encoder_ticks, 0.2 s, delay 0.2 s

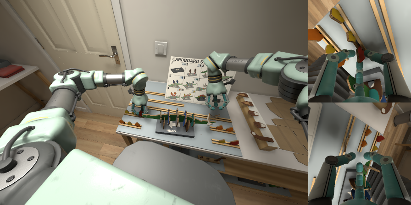R joints 104 7 -125 62 -108 118 4, 554 -165 149, -24 -41 -88, -97 2 26, 24, tips 0 -20 146, 17 10 146, -17 10 147. L joints 77 49 -87 109 -128 108 34, 432 241 60, -13 -2 -99, 98 14 -14, 24, tips 0 21 147, 17 -10 146, -17 -10 146. Torso joints 353. Base. Camera 101 29 585, 62 23 -75, 35 -94 0
3227,2132,628,2754,820,3396,2089,24,0,-20,146,17,10,146,-17,10,147,2926,2603,1055,3293,593,3279,2435,24,0,21,147,17,-10,146,-17,-10,146,353,0,0,2048

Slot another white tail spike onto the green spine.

3218,2159,635,2848,769,3274,2023,24,0,-20,146,17,10,146,-17,10,146,2926,2603,1055,3293,593,3279,2436,25,0,21,147,18,-10,146,-16,-10,146,353,0,0,2048
